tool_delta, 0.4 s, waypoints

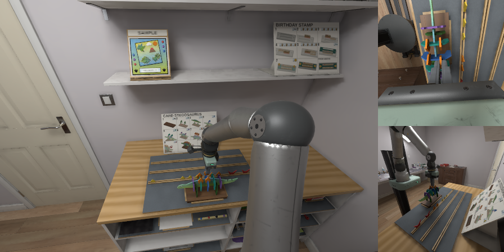R 93 597 498, 0 100 0, -12 0 99, 3. Base. Camera 1603, 0 55 84, 100 0 0

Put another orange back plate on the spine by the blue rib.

R500501509500500500497 B500500500
